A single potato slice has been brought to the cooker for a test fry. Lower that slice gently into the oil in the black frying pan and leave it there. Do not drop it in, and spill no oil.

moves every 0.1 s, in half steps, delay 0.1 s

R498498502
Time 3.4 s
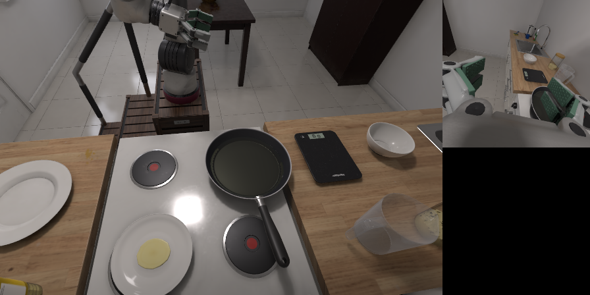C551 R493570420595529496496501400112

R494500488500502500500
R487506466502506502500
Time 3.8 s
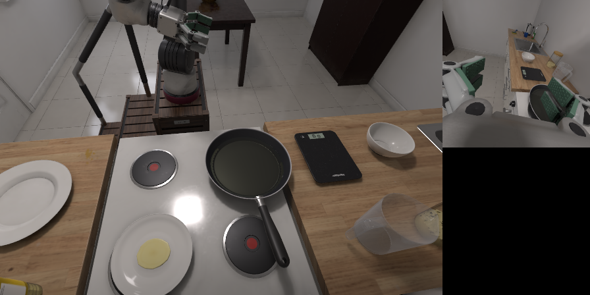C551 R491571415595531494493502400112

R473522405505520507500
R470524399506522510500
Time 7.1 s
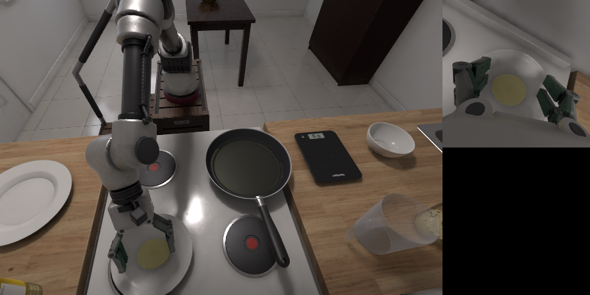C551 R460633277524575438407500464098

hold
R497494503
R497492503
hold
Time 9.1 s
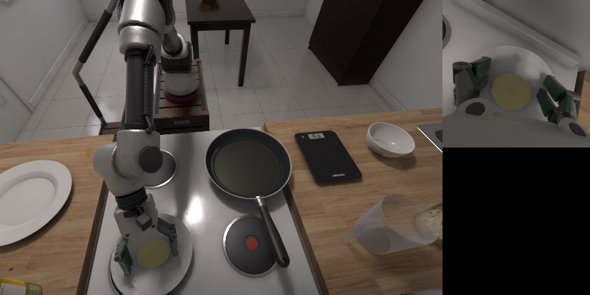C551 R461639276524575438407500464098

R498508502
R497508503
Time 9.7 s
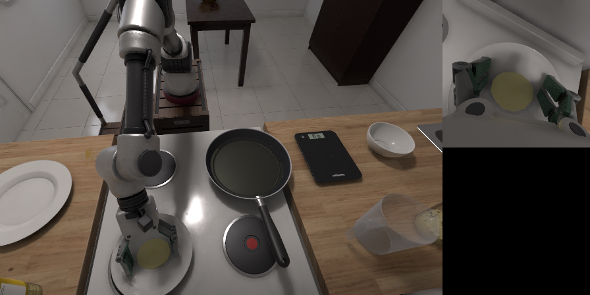C551 R461641276524575438407500464098

hold
hold
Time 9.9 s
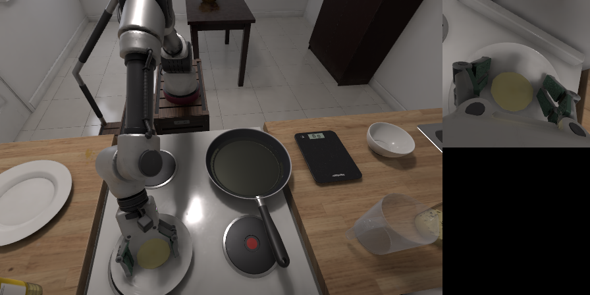C551 R461641276524575438407500464098

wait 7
R497492505
R496490509500500500480
R496490507
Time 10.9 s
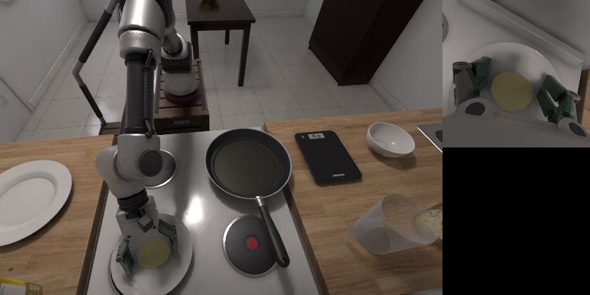C551 R461641276524575438407500464098

hold
hold
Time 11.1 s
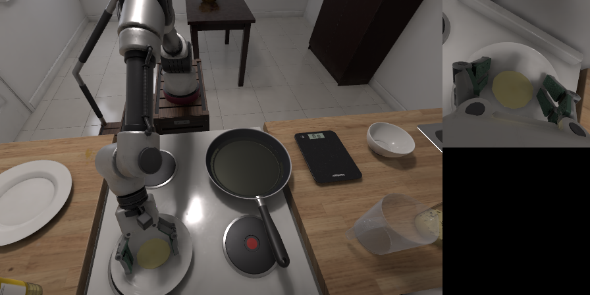C551 R461640277524575438407500464098

hold
hold
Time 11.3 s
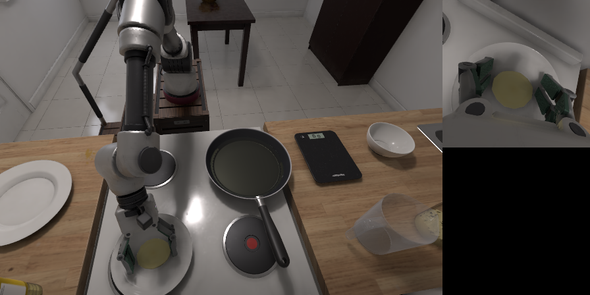C551 R461640277524575438407500464084

R498496502500500498494
R499482504
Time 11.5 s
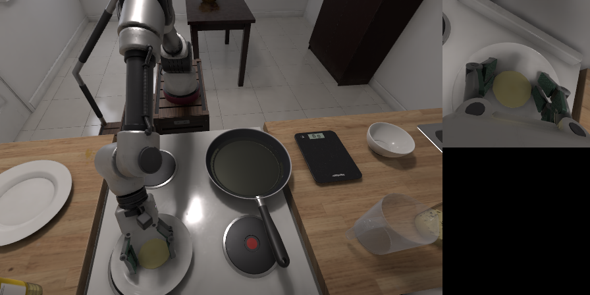C551 R461640277524575438407500464080

R503466507
R514444518
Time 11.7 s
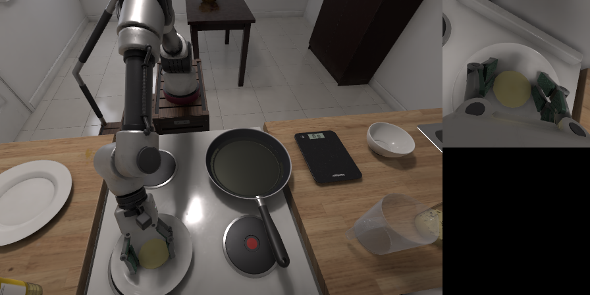C551 R461639277524575439407500464079

R530434531500500502500
R546432548503496505496
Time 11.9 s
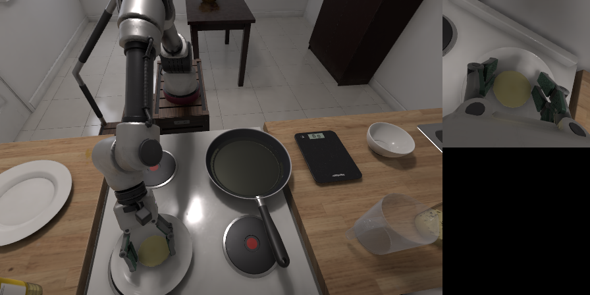C551 R462634279525575439407501464078

R560440561508490508508
R570454570514484509500
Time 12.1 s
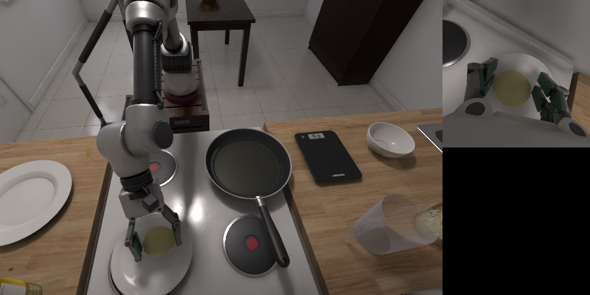C551 R467627283524576439407499463078

R574464572516480512500
R576472573517478514490
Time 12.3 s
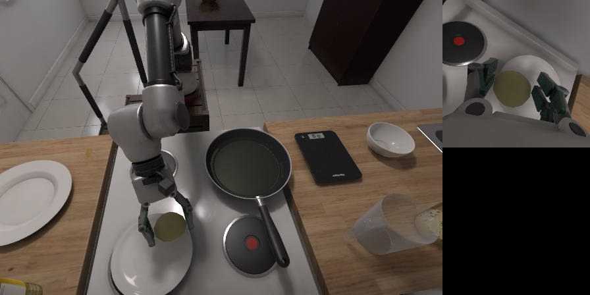C551 R475622291524579444409498458078

R578478573521476517509
R578484573523474518500
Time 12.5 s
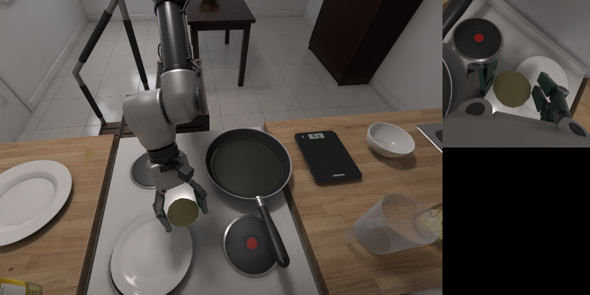C551 R483619298524583450413496451078

R576488571521474517500
R576494573521474515500
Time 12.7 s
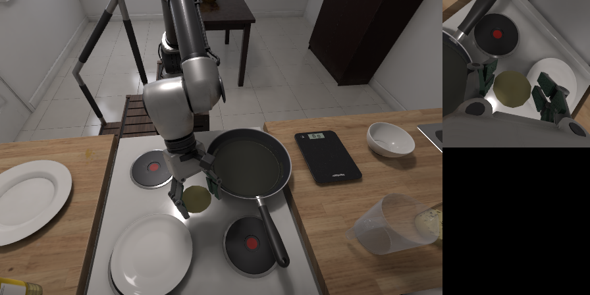C551 R491618306522589459418494443079

R576498573523474516500
R578502573523474518500
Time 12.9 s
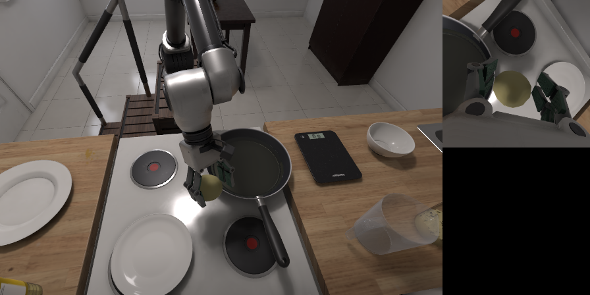C551 R499617313520592467424494435079

R577508575521474517500
R577514575521476515500
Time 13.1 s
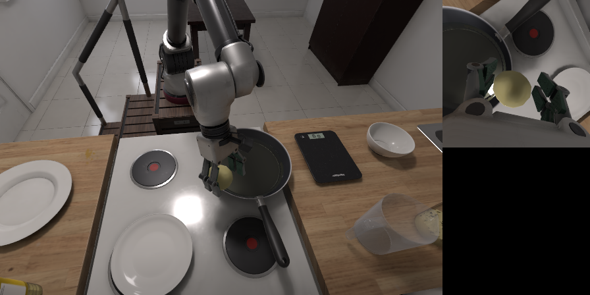C551 R507618321517596477431494428079

R575518575520478513500
R570526571516480512500
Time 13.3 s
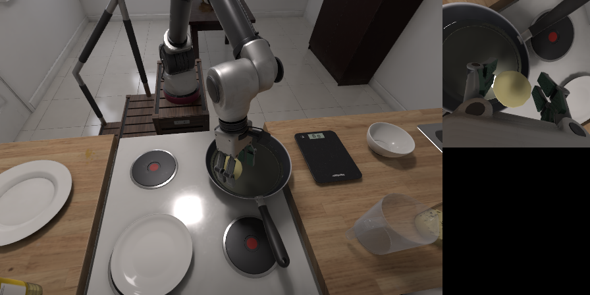C551 R515619329512598485438496422079

R561534565514484509500
R548538550511488507500
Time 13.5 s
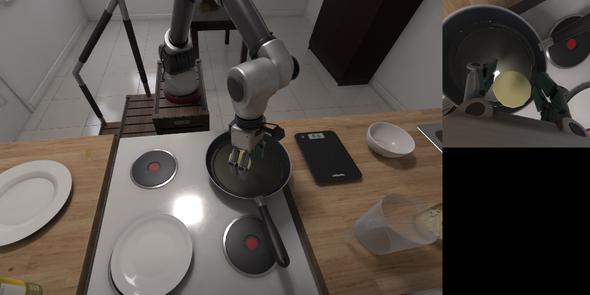C551 R523622336509599491444497417079

R535536537507492504500
R519530523
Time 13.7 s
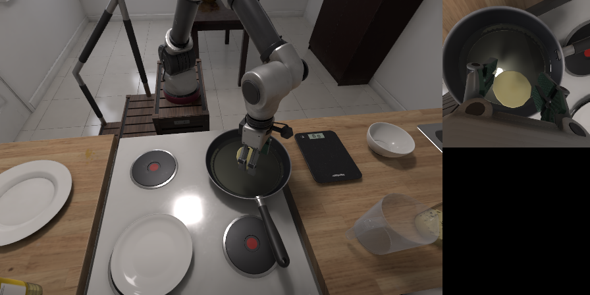C551 R529626341506600495448499415079

R509524512
R503514507
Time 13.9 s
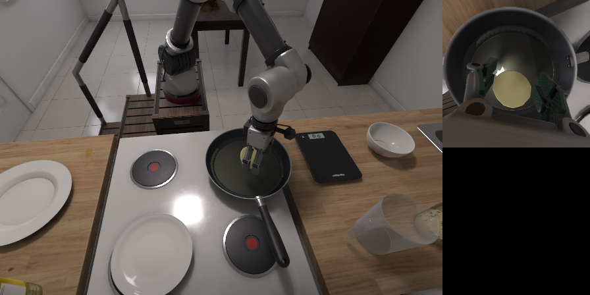C551 R531630344505600497449500414079

R501506504
hold
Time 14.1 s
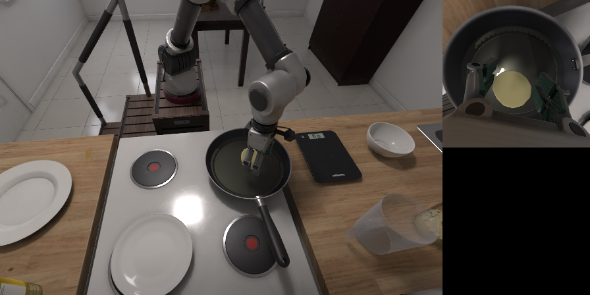C551 R532632345505600497449500414079

hold
hold
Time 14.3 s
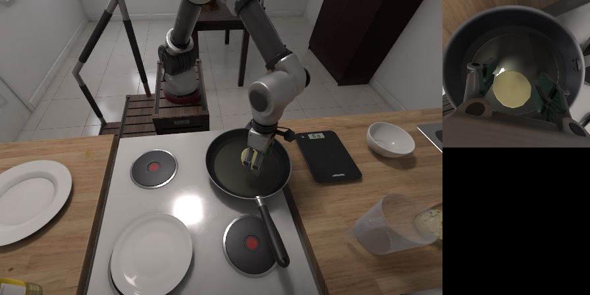C551 R532633345505600497449500414079

hold
R498506502
R498516502
R498518502
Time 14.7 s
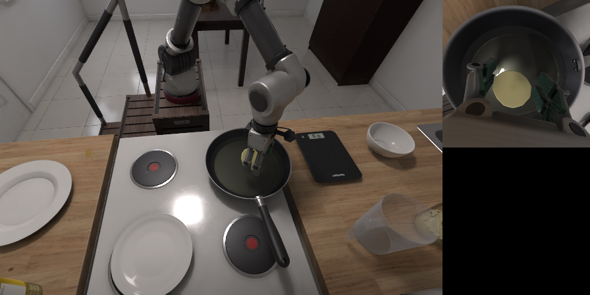C551 R532633345505600497449500414079

R497514503
R497508503
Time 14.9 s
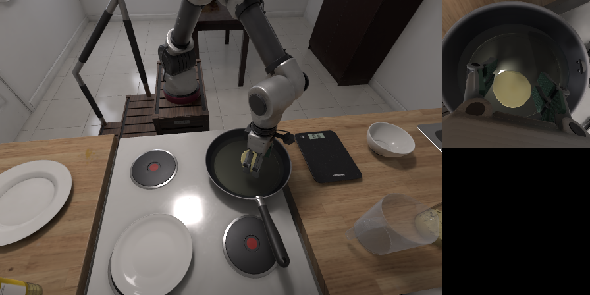C551 R532636345505600497449500414079

R498504502
R498500502
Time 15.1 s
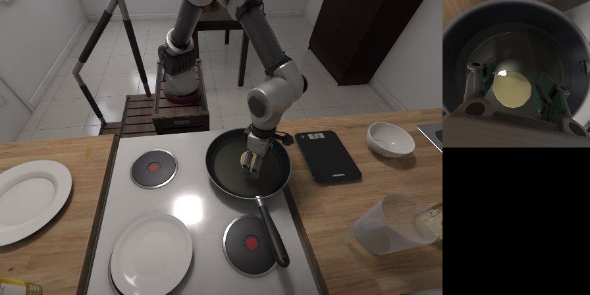C551 R532637345505600497449500414079

hold
hold
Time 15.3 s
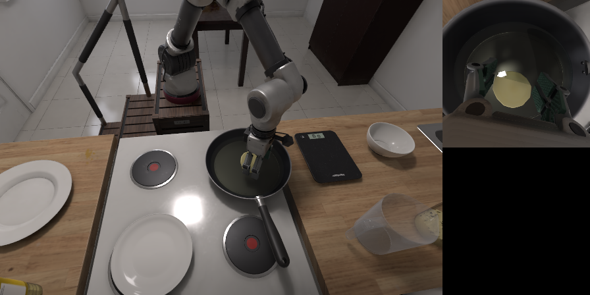C551 R532638345505600497449500414079

R498496502
R498496502500500500510
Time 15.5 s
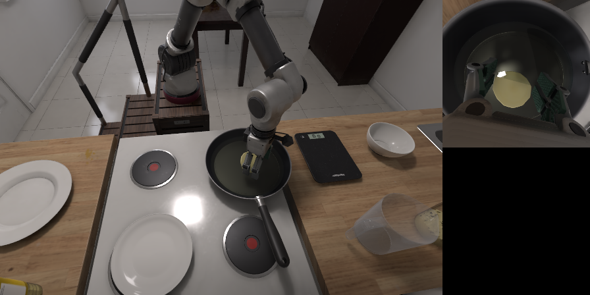C551 R532638345505600497449500414079

hold
hold
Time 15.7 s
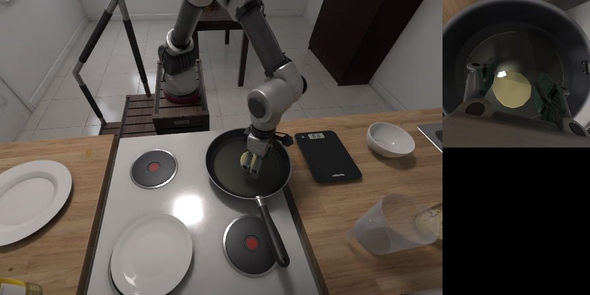C551 R532638345505600497449500414079

hold
hold
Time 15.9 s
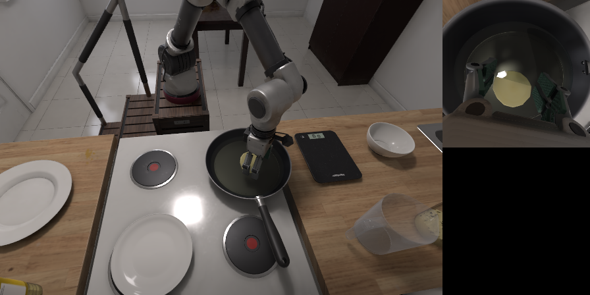C551 R532638345505600497449500414080

hold
R498492502500500500523
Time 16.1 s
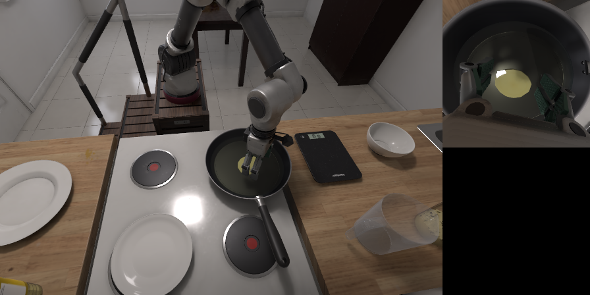C551 R532638345505600497449500414089

R497472503498500498500
R495446503497500495500
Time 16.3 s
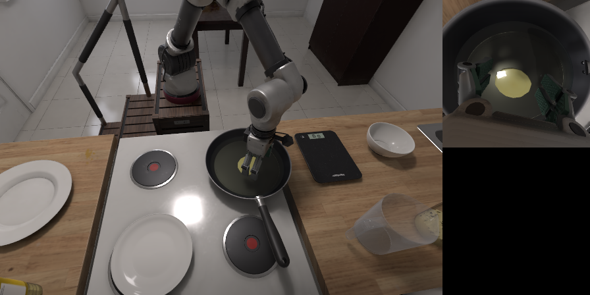C551 R532637345505600497449500414099

R490428506491500486500
R486424509485500474500
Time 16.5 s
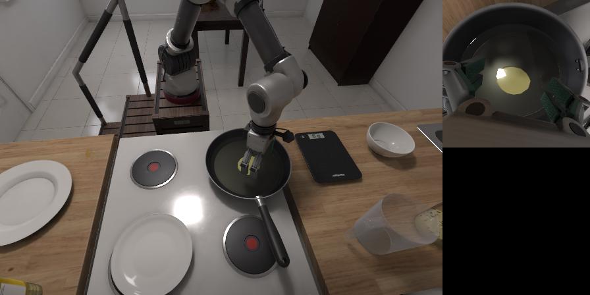C551 R532633345507600496449500414112

R481426512481500467500
R477432511481500467500
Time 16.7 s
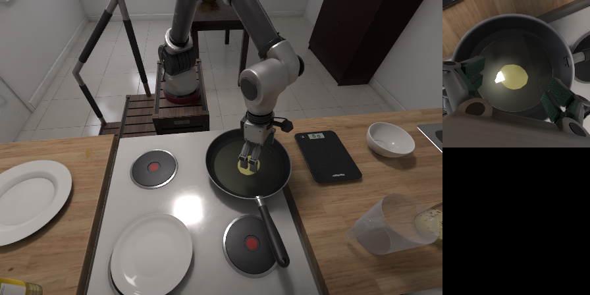C551 R531625346515598491449500414112

R474436515480500469500
R471438518482500469500
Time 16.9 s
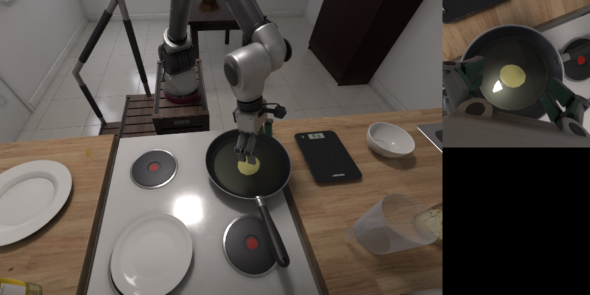C551 R529618347527595484449500414112

R468444521484498472500
R469452520485498474500
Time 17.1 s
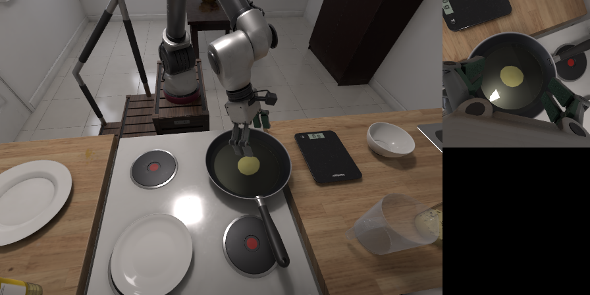C551 R526612348538590477449500414112

R474464515490500481500
R479474512492500488500
